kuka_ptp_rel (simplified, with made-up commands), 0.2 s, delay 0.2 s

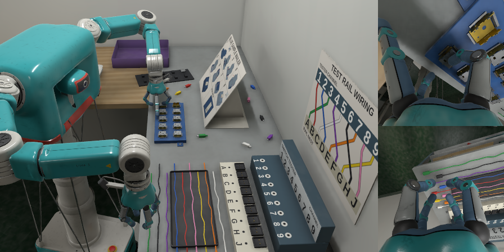R joints 73 71 -65 74 94 -92 -28, 522 -451 167, -1 0 -100, 68 73 0, 33, tips 0 -23 123, 22 0 123, 0 23 123, -23 0 123. L joints 55 74 -72 130 -108 76 86, 331 296 25, 3 0 -100, 96 28 3, 39, tips 0 26 107, 95 0 110, 0 -26 111, -95 0 110. Torso joints 497. Base. Camera 761 -992 870, -17 80 -58, 97 22 2

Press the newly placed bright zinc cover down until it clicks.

R: PTP_REL {A1 -0.01, A2 -0.05, A3 -0.02, A4 -0.09, A5 -0.01, A6 0.02, A7 -0.06}
R: GRIP(32.8)
L: PTP_REL {A1 0.67, A2 1.09, A3 0.75, A4 0.48, A5 1.52, A6 0.43, A7 -0.60}
L: GRIP(31.1)
L: SET_thumb({thumb_x 0.0, thumb_y -2.0, thumb_z 0.1})
L: SET_index({index_x 0.9, index_y 0.0, index_z -0.5})
L: SET_middle({middle_x 0.0, middle_y -1.8, middle_z 0.9})
L: SET_ring({ring_x -0.8, ring_y 0.0, ring_z -1.0})
